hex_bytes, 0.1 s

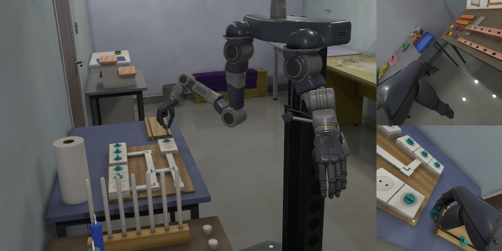R -144 672 1979, 0 100 1, -99 0 -17, 6, tips 15 36 124, 23 57 125, 5 56 125, -10 43 57, -22 42 51. L 341 556 1063, 0 100 0, 9 0 100, 96, tips 15 12 123, 21 -106 124, 4 -106 125, -13 -107 122, -28 -104 102. Base. Camera 772, -2 33 95, 100 6 0

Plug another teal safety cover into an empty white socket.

92D81E807800800800FFF800800800800800800800800800800800800800800800800800800800800800000800800800800800800800800800800800800800800800800800800
